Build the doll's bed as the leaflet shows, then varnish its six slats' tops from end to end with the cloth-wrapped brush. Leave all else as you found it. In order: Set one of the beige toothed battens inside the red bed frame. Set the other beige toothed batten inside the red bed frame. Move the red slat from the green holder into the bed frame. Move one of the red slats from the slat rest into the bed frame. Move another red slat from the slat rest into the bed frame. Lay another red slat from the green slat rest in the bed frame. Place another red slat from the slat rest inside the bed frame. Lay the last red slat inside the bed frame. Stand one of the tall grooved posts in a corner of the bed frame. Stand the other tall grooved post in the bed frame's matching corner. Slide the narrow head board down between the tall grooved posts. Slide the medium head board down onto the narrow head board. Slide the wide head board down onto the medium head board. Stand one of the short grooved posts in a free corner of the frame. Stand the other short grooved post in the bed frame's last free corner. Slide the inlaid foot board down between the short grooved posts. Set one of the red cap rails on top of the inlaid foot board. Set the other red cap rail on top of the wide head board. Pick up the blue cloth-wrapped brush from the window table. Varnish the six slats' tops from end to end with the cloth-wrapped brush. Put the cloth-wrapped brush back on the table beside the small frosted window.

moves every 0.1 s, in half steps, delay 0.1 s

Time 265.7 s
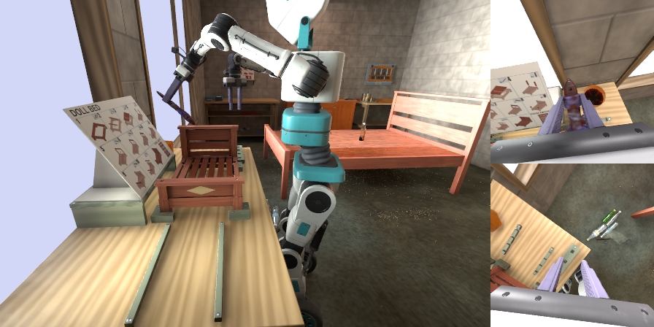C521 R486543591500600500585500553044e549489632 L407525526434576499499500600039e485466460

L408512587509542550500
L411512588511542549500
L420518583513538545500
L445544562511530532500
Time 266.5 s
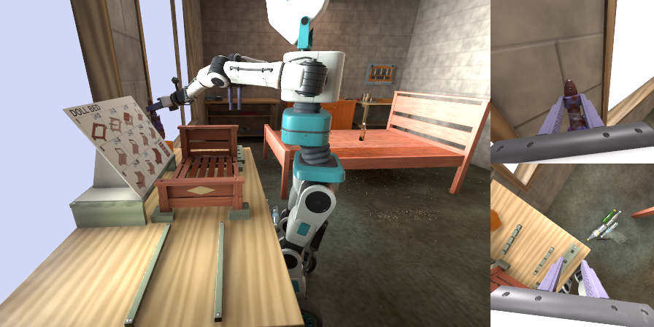C521 R486543591500600500585500553044e549489632 L378540554414530540542500591039e481496472

L503570499
L503554499
L501536498
L500518500
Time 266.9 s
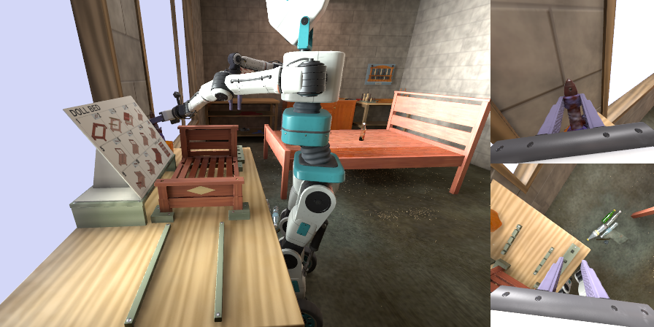C521 R486543591500600500585500553044e549489632 L378554555414530540542500591039e482507475

hold
hold
hold
L500472500
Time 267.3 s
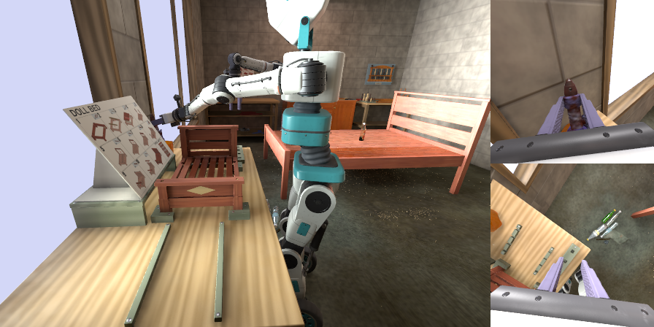C521 R486543591500600500585500553044e549489632 L378557555414530540542500591039e483509475

L500444500
L501428498
L501424496500498500500
L507426486498486495500
